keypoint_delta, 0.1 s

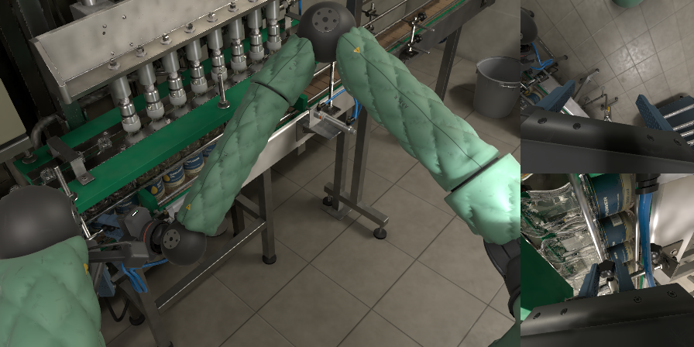R -370 783 673, -87 22 43, 16 97 -16, 28. L -251 580 321, 0 100 0, 0 0 -100, 110. Camera 1770, -4 69 72, 100 5 0

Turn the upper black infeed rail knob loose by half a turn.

R498494501507540494499484502 L500500500
